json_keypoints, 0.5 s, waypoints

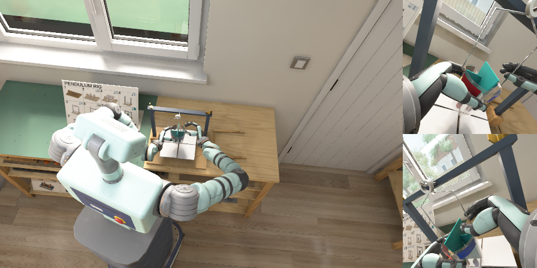R 502 -29 223, -7 97 -25, 99 10 14, 18, tips 13 25 104, 20 56 105, 5 56 105. L 481 17 159, 63 -73 -25, -75 -66 0, 72, tips 11 3 105, 19 -84 105, 5 -81 105. Base. Camera -264 -364 1486, 51 16 -84, 41 -91 7
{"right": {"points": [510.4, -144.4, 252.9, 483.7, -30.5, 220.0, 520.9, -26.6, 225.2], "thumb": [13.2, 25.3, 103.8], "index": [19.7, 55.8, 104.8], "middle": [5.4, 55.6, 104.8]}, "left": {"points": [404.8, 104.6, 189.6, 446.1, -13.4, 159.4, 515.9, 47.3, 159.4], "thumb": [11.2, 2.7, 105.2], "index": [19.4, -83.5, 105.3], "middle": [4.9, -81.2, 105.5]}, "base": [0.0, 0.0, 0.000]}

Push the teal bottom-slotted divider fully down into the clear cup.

{"right": {"points": [528.8, -125.8, 247.9, 487.9, -16.9, 215.9, 512.0, -9.1, 222.1], "thumb": [12.7, 32.4, 103.6], "index": [20.0, 49.5, 105.0], "middle": [5.2, 48.8, 104.3]}, "left": {"points": [405.0, 104.7, 189.5, 452.0, -8.3, 159.3, 510.2, 42.2, 159.3], "thumb": [13.7, -39.1, 102.9], "index": [18.5, -57.4, 106.1], "middle": [4.6, -58.5, 102.4]}, "base": [0.0, -0.1, 0.000]}
